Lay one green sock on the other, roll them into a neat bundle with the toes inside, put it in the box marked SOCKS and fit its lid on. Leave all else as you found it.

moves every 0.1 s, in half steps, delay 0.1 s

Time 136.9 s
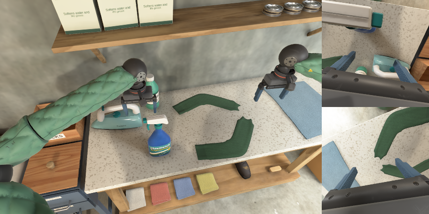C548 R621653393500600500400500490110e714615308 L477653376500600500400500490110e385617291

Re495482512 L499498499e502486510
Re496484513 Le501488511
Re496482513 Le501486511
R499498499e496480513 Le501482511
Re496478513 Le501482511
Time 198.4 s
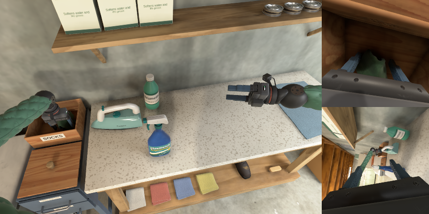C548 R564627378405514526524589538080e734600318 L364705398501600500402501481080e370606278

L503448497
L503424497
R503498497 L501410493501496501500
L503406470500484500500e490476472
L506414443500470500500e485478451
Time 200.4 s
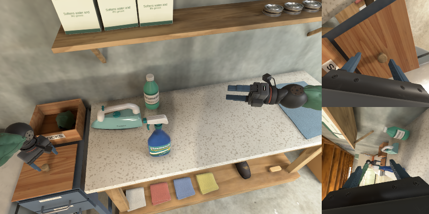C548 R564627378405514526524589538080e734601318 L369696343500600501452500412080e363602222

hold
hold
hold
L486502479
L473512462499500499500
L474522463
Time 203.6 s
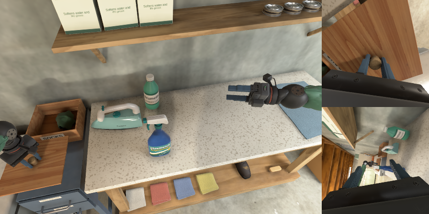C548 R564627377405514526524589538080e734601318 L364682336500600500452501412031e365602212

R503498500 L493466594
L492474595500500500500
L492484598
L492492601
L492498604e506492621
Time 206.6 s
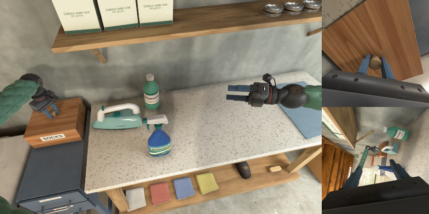C548 R564627378405514526524589538080e734600318 L357685402500600501451501413031e370601278

L500502497
L501496496
L501490493
L503464494500500500500
L503434494e500482508
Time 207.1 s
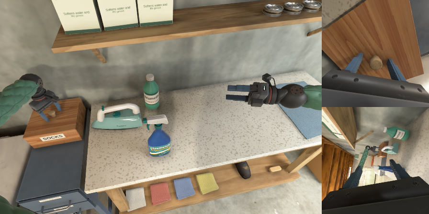C548 R564627378405514526524589538080e734600318 L357684402500600500451500413070e370601278

L506422481e498478493
L511422461e492480473
L515430436e485488448
L519440417e483494433
L518448409e484498426
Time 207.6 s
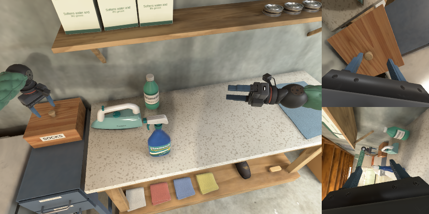C548 R564627378405514526524589538080e734600318 L359666392500600501451501413070e367596268

L517454416e489498435
L513468444
L509484473
hold
L503498497
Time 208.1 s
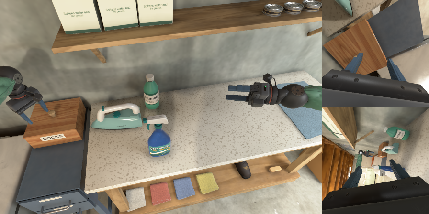C548 R564627378405514526524589538080e734600318 L362658378500600501451501413070e364596251

hold
hold
hold
hold
L504494498
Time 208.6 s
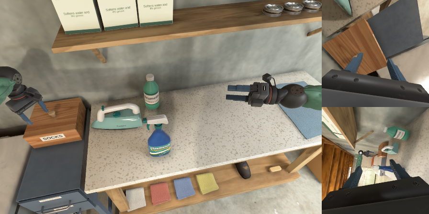C548 R564627378405514526524589538080e734600318 L362658377500600500451500413070e364596250

hold
hold
hold
hold
hold
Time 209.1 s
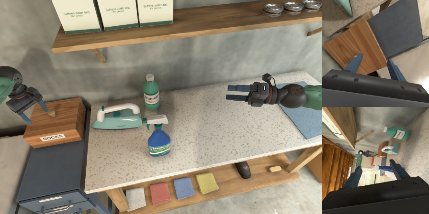C548 R564627378405514526524589538080e734600318 L362658378500600500451500413070e364596250

hold
L503496497
hold
hold
hold
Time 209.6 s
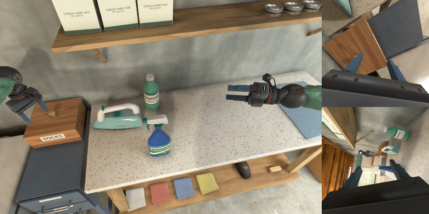C548 R564627378405514526524589538080e734600318 L362658378500600500451500413070e364596250

done
